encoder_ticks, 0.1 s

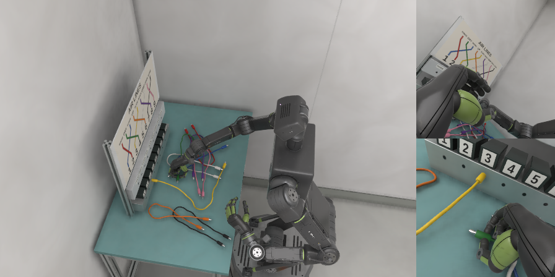R joints 41 24 -54 82 -145 53 -132, 565 -51 0, -4 35 -93, 100 9 0, 2, tips 18 34 106, 19 57 108, 6 43 70, -10 41 63, -21 39 57. L joints -48 14 29 135 143 -62 -31, 211 181 251, 8 -99 7, -86 -10 -51, 29, tips 15 -25 125, 21 -69 125, 4 -69 125, -12 -69 122, -27 -71 109. Torso joints 453. Base. Camera 154 1072 1746, 13 -63 -77, -98 -19 -2
2519,2320,1434,2986,403,2646,545,2,18,34,106,19,57,108,6,43,70,-10,41,63,-21,39,57,1502,2208,2379,3583,3671,1345,1694,29,15,-25,125,21,-69,125,4,-69,125,-12,-69,122,-27,-71,109,453,0,0,2048

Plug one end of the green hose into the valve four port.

2523,2324,1436,2999,406,2658,550,0,19,51,96,22,39,97,6,43,68,-10,41,60,-20,39,54,1502,2208,2379,3583,3671,1344,1694,29,15,-25,125,21,-69,126,4,-69,125,-12,-69,122,-27,-71,109,453,0,0,2048
